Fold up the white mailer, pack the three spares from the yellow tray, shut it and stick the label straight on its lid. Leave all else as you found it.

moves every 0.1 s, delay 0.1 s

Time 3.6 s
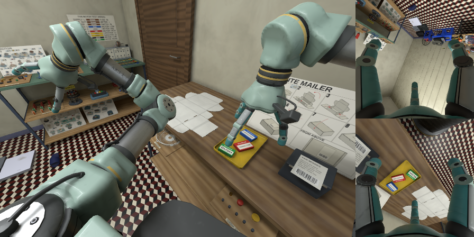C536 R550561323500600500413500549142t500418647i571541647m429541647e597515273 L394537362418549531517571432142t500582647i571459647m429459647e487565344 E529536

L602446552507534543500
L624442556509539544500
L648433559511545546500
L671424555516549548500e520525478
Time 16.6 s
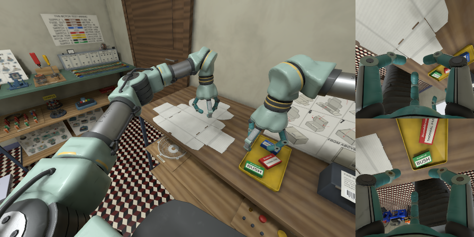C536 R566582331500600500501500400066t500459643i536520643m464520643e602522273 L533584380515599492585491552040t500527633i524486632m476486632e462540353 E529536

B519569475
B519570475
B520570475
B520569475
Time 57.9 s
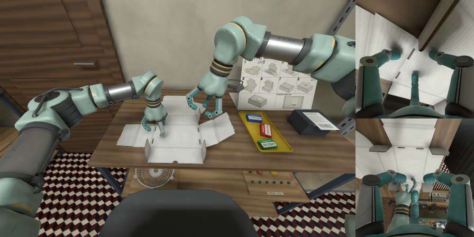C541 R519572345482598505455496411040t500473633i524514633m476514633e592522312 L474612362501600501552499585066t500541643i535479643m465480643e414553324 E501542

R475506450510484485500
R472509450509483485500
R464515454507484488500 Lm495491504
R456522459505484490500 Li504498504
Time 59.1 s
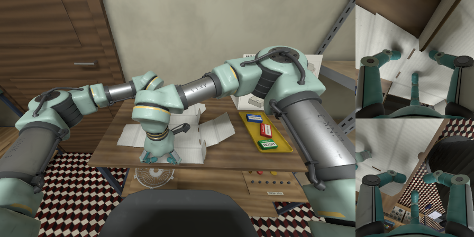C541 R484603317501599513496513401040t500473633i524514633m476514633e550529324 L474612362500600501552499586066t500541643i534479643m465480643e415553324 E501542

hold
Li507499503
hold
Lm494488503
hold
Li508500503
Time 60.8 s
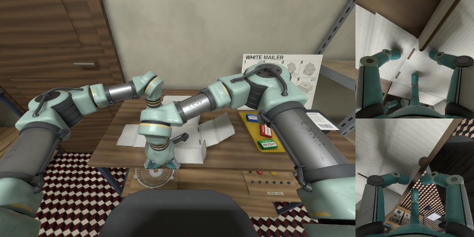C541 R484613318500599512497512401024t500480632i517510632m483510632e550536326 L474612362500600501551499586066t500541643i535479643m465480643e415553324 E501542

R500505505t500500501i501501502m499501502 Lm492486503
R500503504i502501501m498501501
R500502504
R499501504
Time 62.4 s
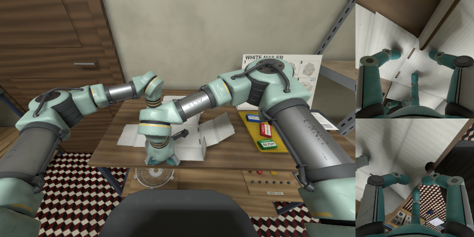C541 R484609323501598522498522402028t500480633i517515634m483515634e549531325 L474612363500600501551499586066t500541643i536480643m466480643e415553325 E501542

R500482517509500500500i500491498m500491498 Lm488483503
R500483520508500500500i500490498m500490498
R500484524507500500500i500490498m500490498
R500487526i500489499m500490499
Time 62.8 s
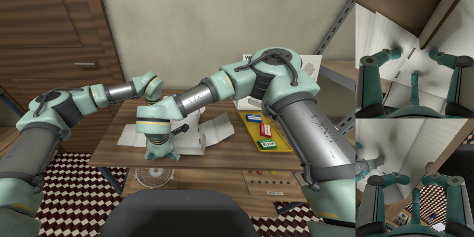C541 R484603327501595530498530405026t500480633i518513632m482512632e549525324 L474612363501600501551499586066t500541643i536480643m465480643e415553325 E501542

R500492521503501500500m500491500 Lm487483503
hold
Ri501496502m499497502 Lm487484503
Ri501500503m498498503
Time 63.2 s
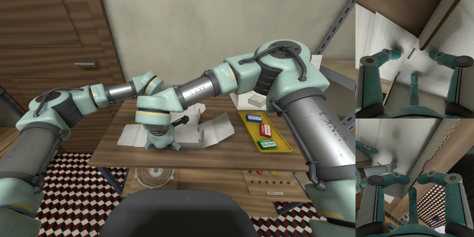C541 R484599332501594533497533406020t500480633i517503630m483503630e550524323 L474612363500600501551499586066t500541643i535479643m465479643e415553325 E501542

R500503503i501502504m497500504
Ri501504504m497502504 Lm487485503
R500502497t500492500i509509504m489507504
R499501487i511511504m487509504
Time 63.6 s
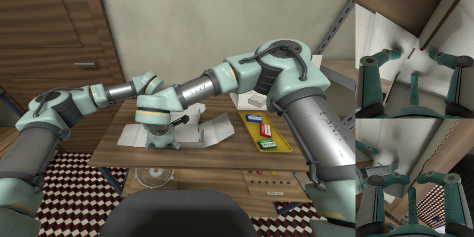C541 R484599332501594534497534406020t500480633i517503630m483504631e550523323 L474612363501600501551499586066t500541643i535479643m465479643e415553325 E501542

R502500483500504501500i513510504m486510504
R506500485500510503500i507507501m494508501 Li512501503
R510499491501516506500i500502499m502504499 Lm487486503
R513499496501519507500i497500499
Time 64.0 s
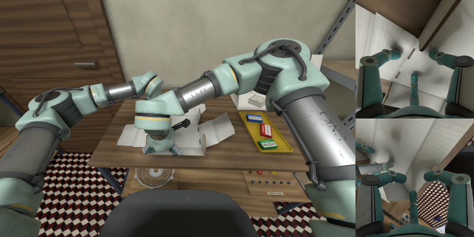C541 R486599327501594534491534406045t500472633i528515634m471514634e551524323 L474612362501600501551499586067t500541643i535479643m465478643e415553324 E501542

R514500498501521508500i497499499m504499499
R514500498500521508500
R514501499500521508500 Lm486487503
R514500499500521507500i499500500
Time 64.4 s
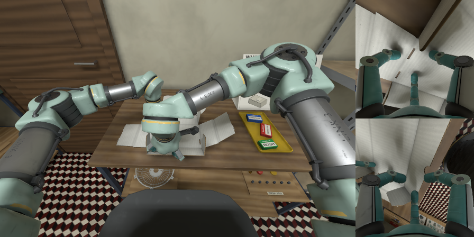C541 R490599326500594535466533412041t500472633i525514633m475514633e556526323 L474612362501600501551499586066t500541643i535479643m465478643e415553324 E501542

R514500499500521507500 Li513501503
R514500498500522508500
R514500499501522508500
R514500499501521508500 L497519497m486488503
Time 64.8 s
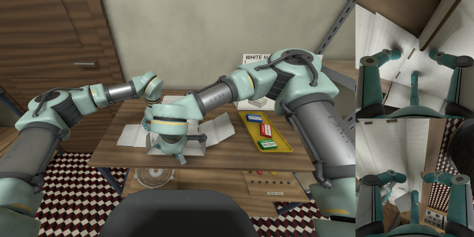C541 R495599326501594535443529423040t500472633i524514633m476514633e561529324 L474612362501600501551499586066t500541643i535479643m465479643e415553324 E501542

R513500499501521508500
R514501498500521508500 Li514501503
R514501499500521507500
R514501499500521507500
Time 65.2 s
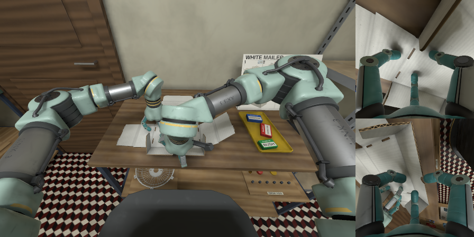C541 R500600325500593535423523440040t500472633i524514633m476514633e566532324 L474612362501600501551499586066t500541643i535479643m465479643e414553324 E501542

R511509499501518506500
R507525500502511504500e505520503
R503529508502505502500e503520503
R500517522503501500500e504510501 Lm486489503
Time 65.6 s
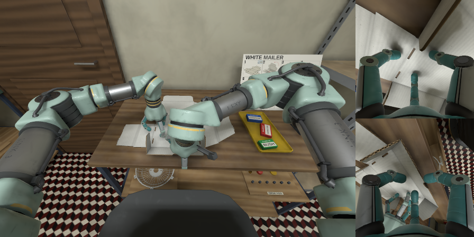C541 R504604325501593536412518455040t500472633i524514633m476514633e568538324 L474612362500600501551499586066t500541643i535479643m465479643e414553324 E501542

R500497534502500500500e510499498 Li515501503
R500483538500500500500e512490496
R501480533 Lm486489504
R500485521i498499499
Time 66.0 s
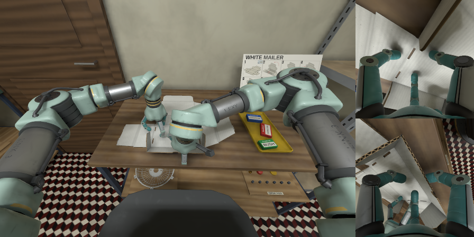C541 R504604335501593538412519456042t500472633i526515634m476514633e571536324 L474612362500600501551499586066t500541643i535480643m465479643e414553324 E501542

hold
Ri496497498 Li515501504
Ri495496498 Lm485489503
Ri494496497
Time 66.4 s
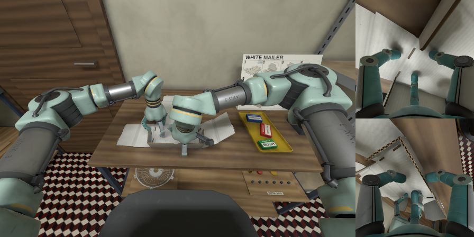C541 R504602338501593537412519456043t500472633i528516634m476514633e572535323 L474612362501600500551499586066t500541643i535480643m465479643e414553324 E501542

R499500502499500500500t500495501i498498499m496503502 Li515500503
R499502506492500500500t500492506i506503510m488507511 Lm485489503
R500504509484500500500t500478514i511506513m485508512 Li516500503
R500505512479500500500t500477511i520511512m480511509
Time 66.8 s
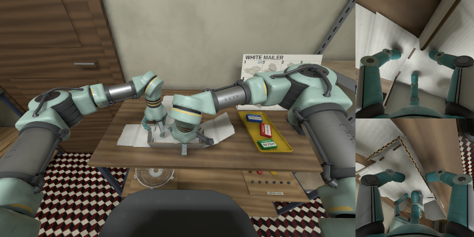C541 R504602339501594533412517455057t500466637i533519640m468519640e572536324 L474612363500600501551499586066t500541643i535480643m465479643e415553324 E501542

R500505512476500501500t500479506i523513505m483510504
R499503510476500501500i519511502 Lm484489503
R499503508476500501500i512507500 Li516500503
R499503508477500501500t500497499
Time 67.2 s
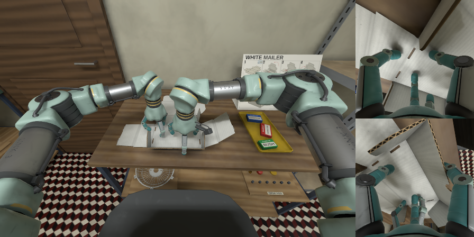C541 R504604342501599511412506453105t500443647i558533648m450529646e572539324 L474612362500600500551500586066t500541643i535480643m465479643e415553324 E501542

R499504508479500501500i499499499
R499504509486500501500t500499500i495497499 Li516499503
R500505509i492496499
R500505510i491496499 Li517499503
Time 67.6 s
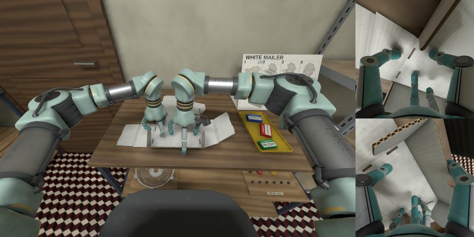C541 R504605344499599486412493453112t500440646i563535647m448530646e568542325 L474612362500600500551500586066t500541643i535480643m465479643e415553324 E501542

R500507511499500500500i490495500
R500510513i488494501
R500515514i486492502
R500520512i484491503
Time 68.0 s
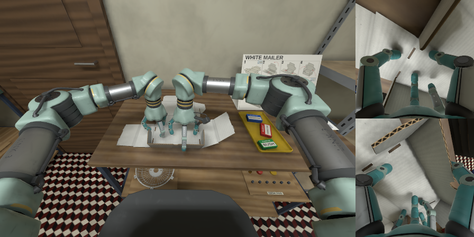C541 R504606346499599484412491453112t500440646i562536644m448530646e567543326 L474612363500600501551499586066t500541643i535480643m465479643e415553325 E501542

R500523508i484491503 Lm483489503
R500517504i488493502
R500514502
Ri495497501m498499501 Li517498503
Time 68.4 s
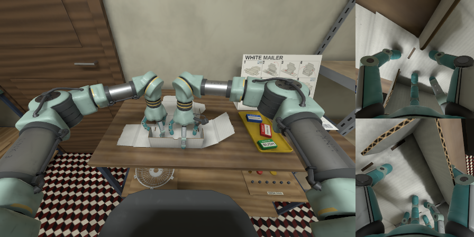C541 R504610349499599486412493454101t500440646i548528646m450531646e566545327 L474612363500600501551499586066t500541643i536480643m465480643e415553325 E501542

hold
Ri497498501
Ri497499501m497499501
Rt500499501i498499501 L497513498t500494496i497503492m503501493
L497502498t500488490i491505490m509505490
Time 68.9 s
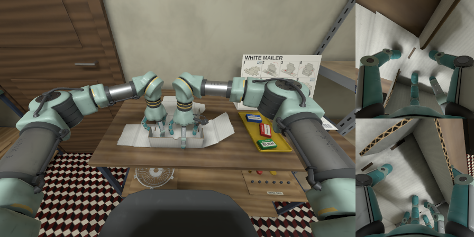C541 R504610350499599486412493454101t500440646i549528647m450531646e566545327 L474612363500600500552500586064t500540642i536481642m465481642e415553325 E501542

Ri498500501m496498501 L495485501t500486494i491504499m509504499
Rt500499501i498500501m495498502 L493462504t500484493i480510494m520511494
Ri499500501 L489443509t500481490i473515486m527516486
Ri498500501m493498502 L483436514t500510503i504497497m495497497
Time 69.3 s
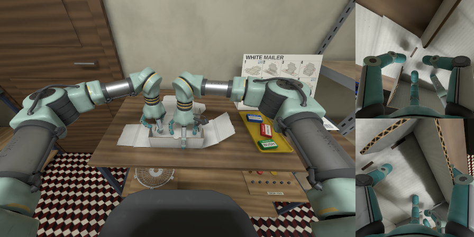C541 R504610349499599487412493454101t500440647i551529647m451530647e567545326 L472604363501600501552499585020t500519631i515492632m486491633e413547324 E501542

Ri498500501m492498501 L483445517500496498500t500513502i510493500m489494500
Rm491498501 L489464516501489495500t500509502i513492503m487493503
L496483514501483492500t500497498i502499500m498499500
Ri497500500m490498500 L500493513501479490500t500498499i502499500m498499500
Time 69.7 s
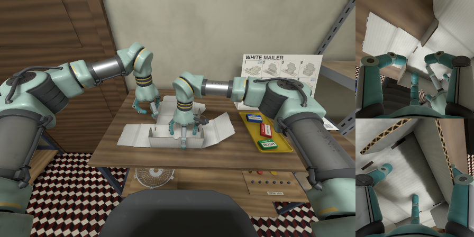C541 R504610349498599487412492453102t500440647i552530647m451530647e567545326 L468590368505600502544496590040t500529633i524486632m476486633e412539322 E501542

Rm489498500 L501496513501477490500
L501497513501477489500
Ri498500500m488498499 L501497513500477489500t500501500
L501497513499477488500e494519499
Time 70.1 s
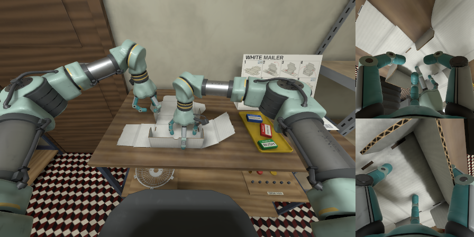C541 R504610349498599487412492453102t500440647i551530647m451530647e567545326 L468588373516599506518491598042t500529633i525486633m475486633e409543322 E501542

Rm487498499 L501497512498477488500
Rm487498499 L501498512497477488500
Rm486498499 L502498512497478488500
L503498512497478488500
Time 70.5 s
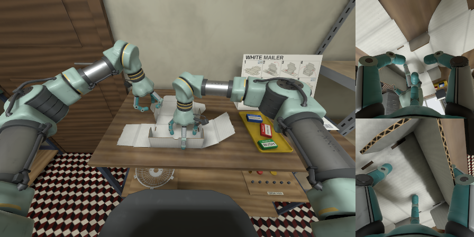C541 R504610349499599487412493453103t500440647i552530647m449530647e567545326 L469587377527596509491493599042t500529633i525485633m475485633e407549322 E501542

Rm487499499 L504498512496478488500
Rm487499499 L504498512495478488500
Ri498499500 L505498512494479487500
L506498512494479487500
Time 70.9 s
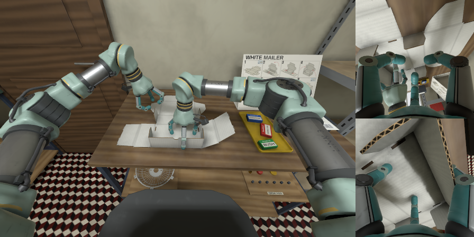C541 R504610349499599487412493453105t500440647i552530647m447529646e567545326 L471587380537592512469500595042t500529633i525485633m475485633e407553321 E501542

Ri498499501 L506499512493480487500
Ri498499501m490500500 L506499511493480487500
L506499511492480487500
Rm491500500 L505498512492480487500
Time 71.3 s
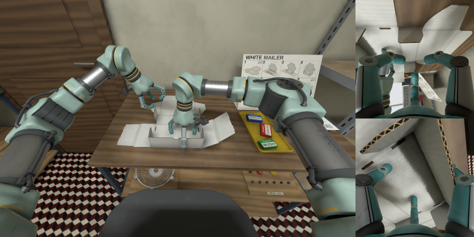C541 R504610349499599487412493453106t500440647i553530647m445529646e567545326 L473586384548586515446516583042t500529633i525485633m475485633e407559321 E501542

Rm492500500 L505498512491480486500
L505498512490481486500
Rt500500501i496498501m493500501 L505499512490481486500
Rm494500501 L506498512489482486500
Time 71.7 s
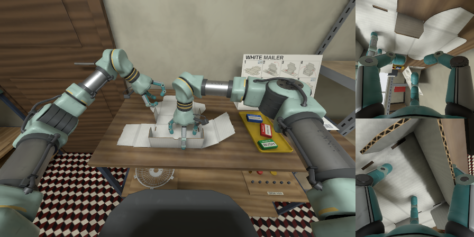C541 R504610349499599487412493453106t500440647i553530647m445529646e567545326 L475585388558580518433533567042t500529633i525485633m475485633e408563321 E501542

Rt500501500 L506499512489482486500
Rm497501500 L505498512488483485500
Rt500505500i493496500m506498500 L505499512488483485500
Rt500506500i492496500m509496500 L505498512487484485500
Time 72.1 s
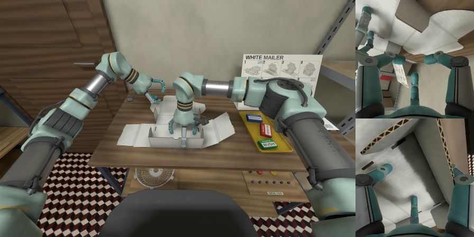C541 R504610349498599487412493453105t500440646i552530647m446530647e567545326 L477584392565573520429550549042t500529633i525485633m475485633e410566321 E501542

L506499512487484485500
L506498512487485485500
Rt500504501i495498501m506496502 L505499511486485485500
Rt500502501i497499501m504497501 L505498511486486485500
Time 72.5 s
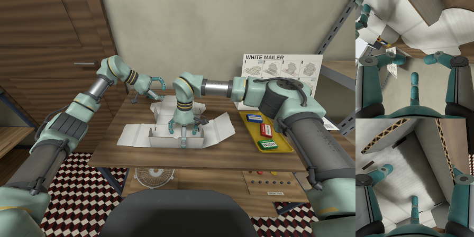C541 R504610349499599487412493454102t500442646i550528646m448531646e567545325 L479584396574563522433570525042t500529633i525485633m475485633e413571321 E501542

Rt500501501i498499501m503498501 L506498511485486485500
Rt500500501i498500501m502498501 L506498512485487484500
Ri498500500m501499501 L505499512484487484500
Rt500499500i499500500 L505498512484488484500
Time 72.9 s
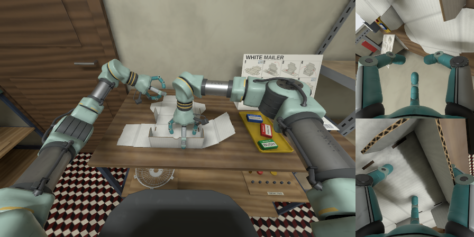C541 R504610349499599487412493454103t500441646i552529646m447531646e567545325 L481583400581553524445583502042t500529633i525485633m475485633e416574321 E501542

L504505507487493487500
Ri499500501m500500501 L503517500491501492500
L503529493496509497500
Rt500499501 L502535489499513499500
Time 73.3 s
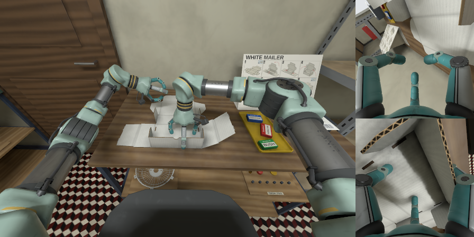C541 R504610349499599487412493454105t500441646i554530646m447531646e567545325 L482587400586547519455588490042t500529633i525485633m475485633e420576322 E501542

L501536488500512500500
L501534488
L500528491
L500517494
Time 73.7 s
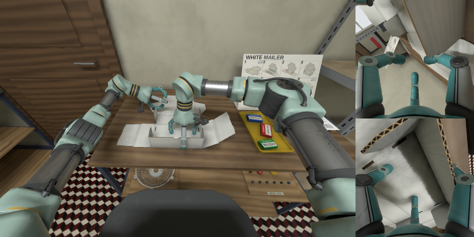C541 R504610349499599487412493454105t500441646i554530646m447531646e567545325 L483598397588546510454589494042t500529633i525485633m475485633e421579321 E501542

Ri497500500
hold
hold
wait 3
L500500499
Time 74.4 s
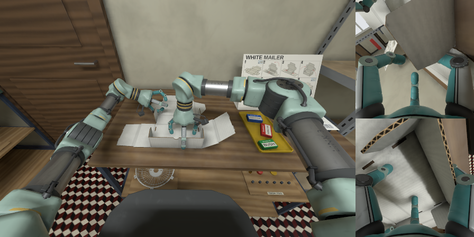C541 R504610349499599487412493454105t500441646i553530646m447531646e567545325 L482600396588547510454588494042t500529633i525485633m475485633e421580321 E501542

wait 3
L500499495500501499500e501506498
L500497491501501498500
L499491487502501497500
L499483486504501497500
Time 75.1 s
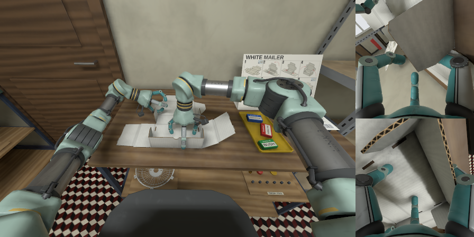C541 R504610349499599487412493454105t500441646i553530646m447531646e567545325 L482600394589545510455589495042t500529633i525485633m475485633e419583319 E501542

L499479481508504497500
L500479476514506498500
L499481471518508498500
L499482469520508498500
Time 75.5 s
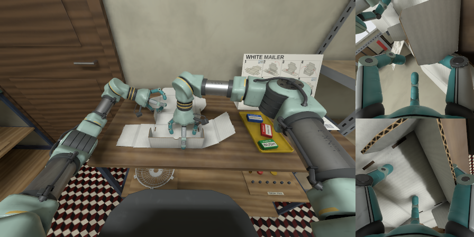C541 R504610349499599487412493453104t500442646i554530646m449532646e567544325 L482594389590542511457590509043t500529633i525485633m475485633e413588315 E501542

L499486471517507498500
L500491474514506498500
L500494476512505499500
L500496477512505499500
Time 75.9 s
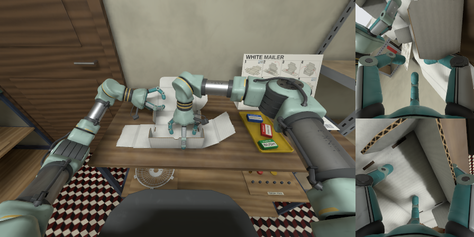C541 R504610349499599487412493453104t500442646i554530646m449532646e567545325 L481589380592538511460586531042t500529633i525485633m475485633e408592311 E501542

L500498478512505499500
L499500478513505499500t500500499
L499501478513506499500
L499502478513506499500
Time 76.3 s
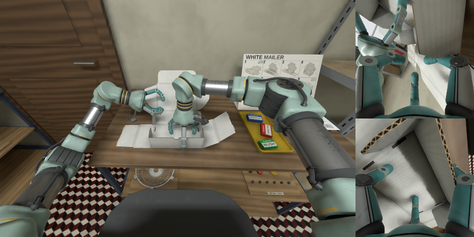C541 R504610349499599487412493453104t500442646i554530646m449532646e567545325 L481587374593536512463580547042t500528632i525485633m475485633e404596307 E501542

L499504479512507499500
L499505480512509498500t500501501
L498505481511509498500
L497506482511510499500
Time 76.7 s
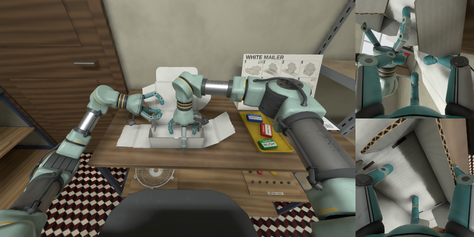C541 R504610349499599487412493453104t500442646i554530646m449532646e567545325 L480587367594534509468571563042t500528632i525485633m475485633e401598303 E501542

L498507483510509499500t500502501
L498507484510509499500
L498508485509508498500e499509492
L497508485510508498500
